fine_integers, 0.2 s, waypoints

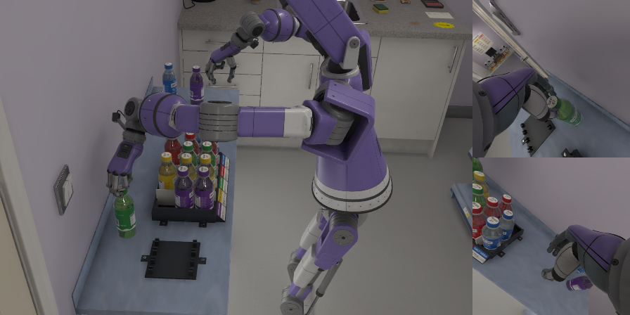R 418 -240 243, 0 0 -100, 94 34 0, 39, tips 15 20 124, 24 74 125, 7 74 125, -10 40 66. L 551 346 171, 0 1 -100, -14 -99 -1, 24, tips 15 -28 124, 24 -68 125, 6 -66 125, -10 -40 64. Base. Camera 0 1376 1082, 18 -80 -58, -97 -23 3
41839,-24049,24301,-18016,-25690,-38,3912,1538,1986,12412,2367,7394,12531,650,7401,12511,-989,3994,6582,55088,34576,17059,-31239,2219,2,2450,1495,-2759,12405,2403,-6792,12528,615,-6625,12518,-988,-4024,6405,0,0,0

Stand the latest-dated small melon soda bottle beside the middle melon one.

41840,-24050,24318,-18016,-25692,-42,3888,1546,1976,12413,2410,7403,12531,645,7338,12504,-987,4002,6553,55083,34430,17870,-31230,2356,1,881,1691,-4745,11790,2243,-5707,12233,559,-5675,12164,-988,-4023,6115,-7,0,0
